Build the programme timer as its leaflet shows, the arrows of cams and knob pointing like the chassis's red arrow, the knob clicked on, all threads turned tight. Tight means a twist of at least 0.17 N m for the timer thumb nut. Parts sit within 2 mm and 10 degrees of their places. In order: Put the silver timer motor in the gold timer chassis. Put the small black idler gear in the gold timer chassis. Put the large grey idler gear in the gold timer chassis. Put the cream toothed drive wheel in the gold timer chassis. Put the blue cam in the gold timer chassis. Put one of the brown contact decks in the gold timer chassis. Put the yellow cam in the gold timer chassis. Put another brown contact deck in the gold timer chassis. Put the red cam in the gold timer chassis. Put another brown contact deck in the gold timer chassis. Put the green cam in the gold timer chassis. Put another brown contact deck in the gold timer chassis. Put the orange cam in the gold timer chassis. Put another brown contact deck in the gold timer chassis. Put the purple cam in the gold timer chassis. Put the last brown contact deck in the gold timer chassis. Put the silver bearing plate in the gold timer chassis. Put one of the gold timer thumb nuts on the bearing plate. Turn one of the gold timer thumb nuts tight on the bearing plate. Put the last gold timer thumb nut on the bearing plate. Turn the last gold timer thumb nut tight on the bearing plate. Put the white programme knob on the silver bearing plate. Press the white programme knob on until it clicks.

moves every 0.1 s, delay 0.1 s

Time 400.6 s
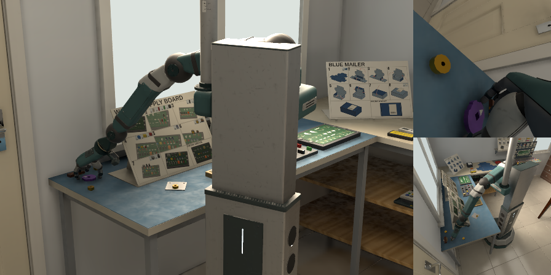C518 R386709783494589546401500487042t515508625i515586626m506544574e475599741

hold
Rt500504500i500495500
Rt500504500i500495500
Ri500495500
Rt500503500i500495500
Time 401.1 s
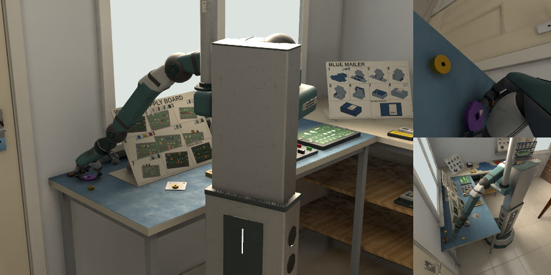C518 R386709783494589546401500487034t515513625i515579626m506544574e475599741

Rt500503500i500495500
Rt500499500i500499500
Rt501504499i501496499m500500499
Rt501508499i501492499m500500497
R501498500t501510499i501491499
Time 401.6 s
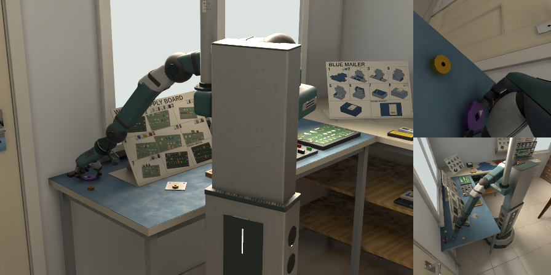C518 R386709783494589546401500487032t515514624i515577625m506544574e475599741

R500490499501499500500t500510499i500490499m500500497
R499481497503497501500m500500497
R500473491507493502500m500500497
R504468483510489502500m500500497
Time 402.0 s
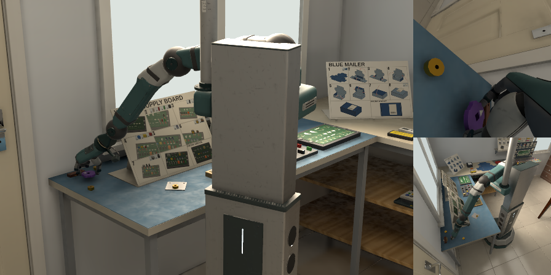C518 R386704782491587548401500483031t515514624i515576625m506544570e474594741

R516463475509490502500
R530462470506493501500m500500497
R543472468501496500500
R551486468498499499500m500500497
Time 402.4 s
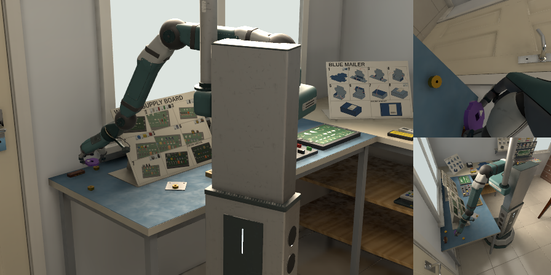C518 R394689771482581556404499471031t515514624i514576625m506544566e472571738

R555496467496501498500
R556499467495501498500
R557500468496501498500i502490499m500501498
R557501468496501498500
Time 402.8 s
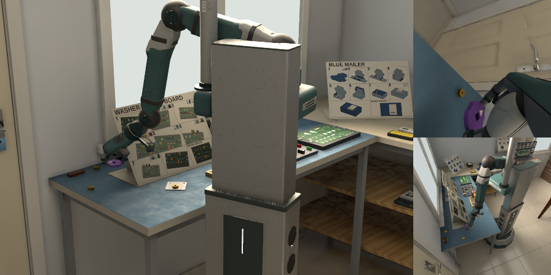C518 R417686757484584552404499471031t515514624i514576625m506544564e474556734

R556503467496501498500
R555505468496500498500
R551514472496500498500
R545522476496501499500
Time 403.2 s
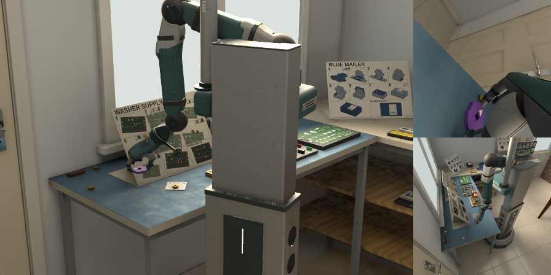C518 R441688743485587547404500471031t515514624i516576626m506545563e474552730

R533524483
R520519490499500499500
R510511495
hold
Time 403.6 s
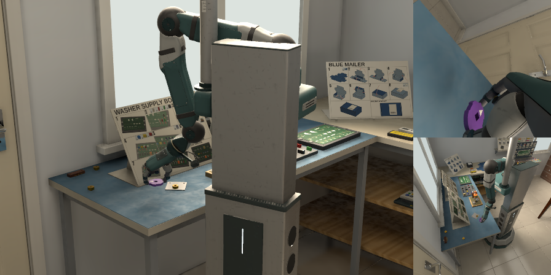C518 R453697736486588545404500471031t515514624i516576626m506545563e471561729

hold
R500500500
R500502500
R500509500
R499516500499501500500
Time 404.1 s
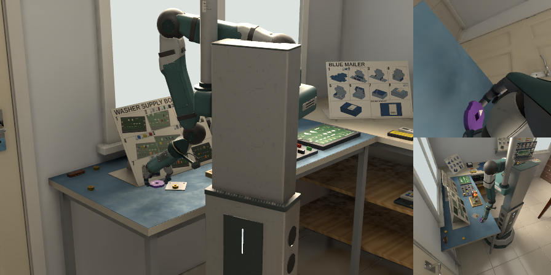C518 R453698736487589545404500471031t515514624i516576626m506545563e471562729

R499521500
R500522500
R500519500
R500514500
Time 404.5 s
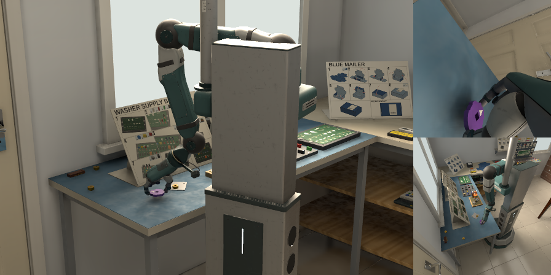C518 R453707736487589544404500472031t515514624i516576626m506545563e469570729

R500508499
hold
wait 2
Rt500505500i500495500
Rt500501500i500500501
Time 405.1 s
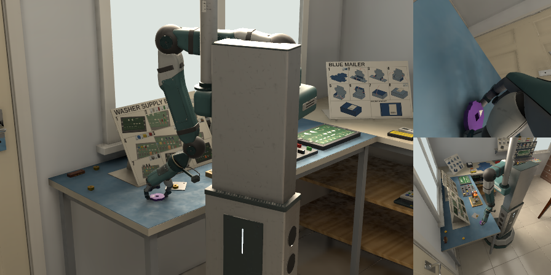C518 R453709736487589544404500472031t515514624i515576626m506545563e469575729

Rt500498500i500502500
Rt500496500i500504500
Rt500495500i500508499m500499503
Ri500508499m500499507
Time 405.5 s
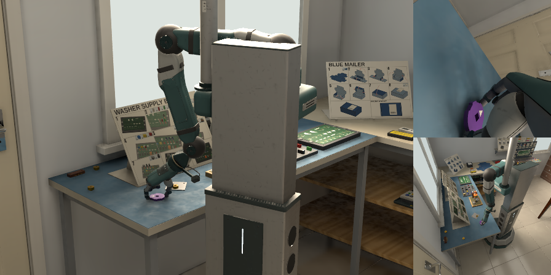C518 R453709736487589544404500472034t515512624i515578626m506545563e469575729

Rt500499500m500498507
Rt500501500i500501500m500499507
Ri500499500m500500505
Ri500498500
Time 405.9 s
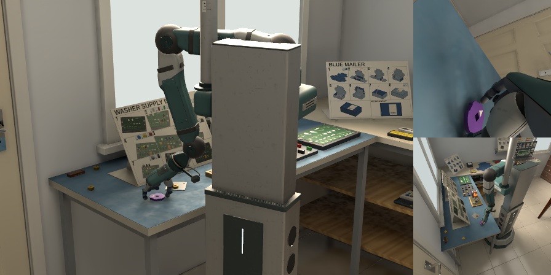C518 R453709736487589544404500472040t515509624i515585625m506543570e469575729

Rm500501502
hold
hold
R501499500505495501500t500498500i500502500
R502499499509491503500
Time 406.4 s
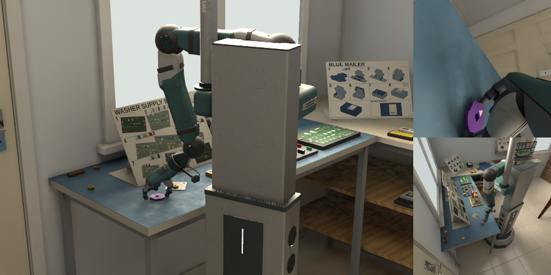C518 R453709736487589544404500472039t515510624i515583625m506544574e469575729

R502501499510491503500
R502501499506495502500
hold
hold
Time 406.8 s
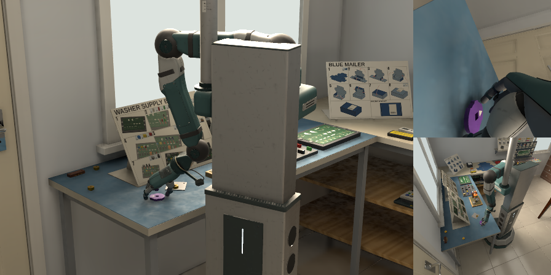C518 R453709736479583552408500462041t515508624i515585625m506544574e468578728

hold
Rt500505500i500494500
hold
hold
R500500500t500504500i500495500
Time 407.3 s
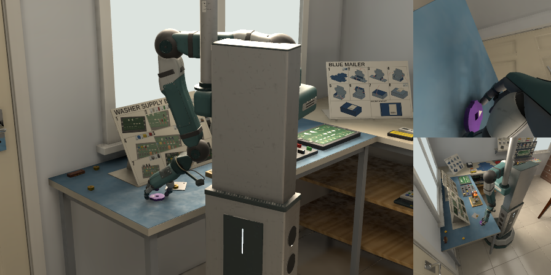C518 R453709736479583552408500462035t515512624i515580625m506544574e468578728

Ri500495500
Rt500503500i500495500
Rt500501500i500498500
Rt501502500m500500498
R500500500499501499500t501504500i500497500m500500497
R500500501496504498500
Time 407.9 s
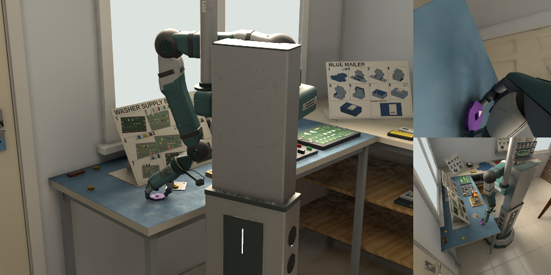C518 R453709736479583552408500462032t515513624i515577625m506544574e468578728

R499500501491509497500m500500498
R498499502486514496500
R498499502484517496500
R498499503484518497500
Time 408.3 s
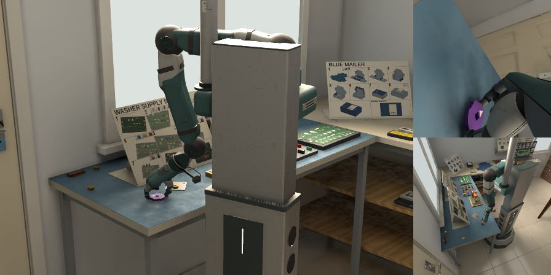C518 R453709736488589543404500473031t515514625i515577625m506544571e469574730

R499499503484519498500
R499499503484520499500
R499500503485520500500
R500500503486520501500
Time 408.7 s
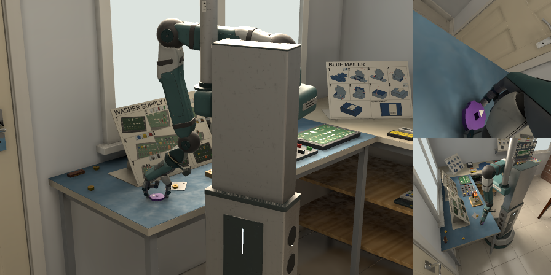C518 R453709737500597522400500501031t515514625i515577625m506544570e470570732

R500499503486520502500
R501500503487520503500
R501500502487520505500
R502500502487521506500
